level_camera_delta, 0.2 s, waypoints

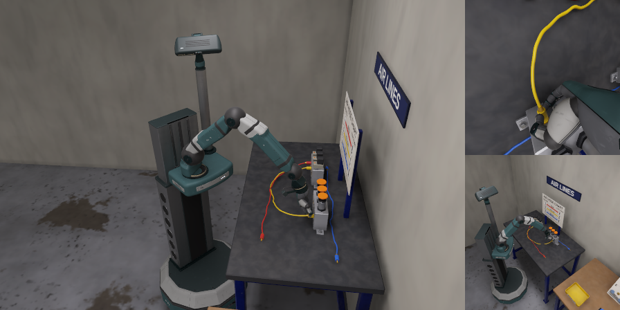R 312 1141 1250, 43 57 -70, 5 76 65, 3, tips 20 34 105, 19 59 108, 6 45 62. Base. Camera 1190, -3 53 85, 100 5 0

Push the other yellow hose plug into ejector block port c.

R496500500499501499497t500520487i505478485m500500500 B500500500
